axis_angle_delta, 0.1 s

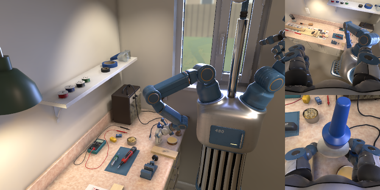R 49 -437 92, -16 -76 -63, -98 20 0, 58, tips 0 -40 116, 15 41 117, -16 40 117. L 283 110 788, 19 -82 -55, -96 -28 9, 115, tips 0 72 116, 15 -71 117, -15 -71 117. Camera 1314 -52 1001, -84 -34 -42, -36 93 -3

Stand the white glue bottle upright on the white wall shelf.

right position: 0.1 -0.2 2.8; rotation: -0.99 -0.09 0.08 0.1; gripper: 4.3; thumb: 0.0 1.1 -0.3; index: 0.0 -1.0 -0.2; middle: 0.0 -0.9 -0.2
left position: 0.0 0.0 0.0
